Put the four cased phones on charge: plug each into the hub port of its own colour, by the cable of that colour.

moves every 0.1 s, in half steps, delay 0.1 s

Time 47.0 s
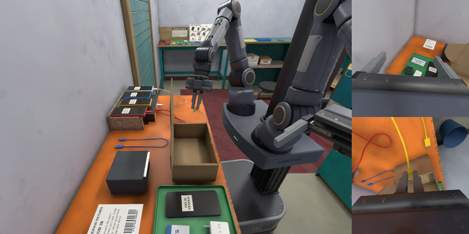C533 R521590408480589459590500457011e570501490 L554552295413533463463505593110e614496386

R429478561500564500500
R419490570500564500500
R417498571500562500500
R419506572500560502500
R421512572502560502500
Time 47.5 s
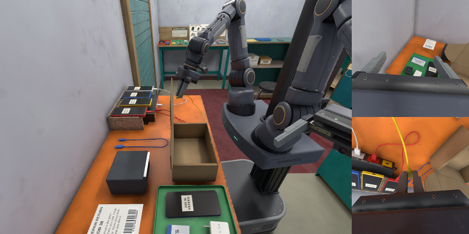C533 R501584425461589477550499413011e573500490 L554552295413533463463505593110e614496386

R426524569502560500500
R429538563500556500500
R440554543500538500500
R451562524500520500500
R468552509500508502500e455518480
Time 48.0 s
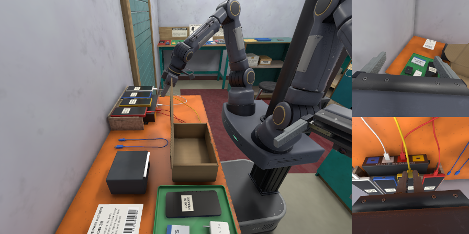C533 R482592441455589498503500400011e563501483 L553552295413533463463505593110e614496386

R483532503e473512491
R496516501
hold
hold
R502498500
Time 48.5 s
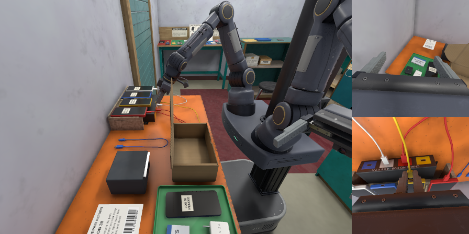C533 R477601443454589500499500400011e556504479 L553552295413533463463505593110e614497386

R500498500
R496498501
R490498500
R488498500
R486500502
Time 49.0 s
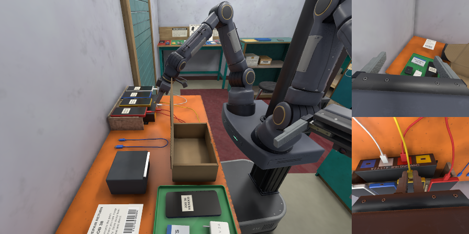C533 R475601442454589500499500400011e556504479 L553552295413533463463505593110e614497386

R489500502
R492498501
R490496500
R488498500
R488498500
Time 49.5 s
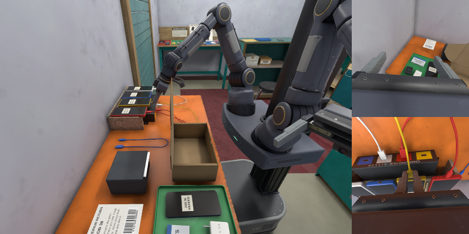C533 R471601443455589500499500400011e553506479 L553552295413533463463505593110e614497386

R488498500
R488498500
R490498500
R488498502
R484498501
